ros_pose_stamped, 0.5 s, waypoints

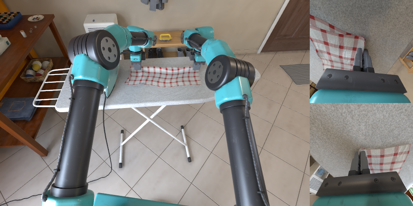R 834 -131 904, -1 0 -100, -99 -16 1, 3. L 791 204 906, -1 0 -100, 99 10 -1, 2. Camera 46 10 1497, 64 8 -77, 13 -99 0
right_pose: {position: {x: 0.8343, y: -0.1306, z: 0.9039}, orientation: {x: 0.762, y: -0.648, z: -0.002, w: 0.003}}
right_gripper: {position: 0.0025}
left_pose: {position: {x: 0.7906, y: 0.2041, z: 0.9060}, orientation: {x: -0.671, y: -0.742, z: 0.003, w: 0.002}}
left_gripper: {position: 0.0023}

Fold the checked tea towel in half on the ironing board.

right_pose: {position: {x: 0.8472, y: -0.1286, z: 0.9083}, orientation: {x: 0.762, y: -0.648, z: -0.003, w: 0.001}}
right_gripper: {position: 0.0302}
left_pose: {position: {x: 0.8007, y: 0.2059, z: 0.9096}, orientation: {x: -0.673, y: -0.740, z: 0.001, w: 0.002}}
left_gripper: {position: 0.0253}
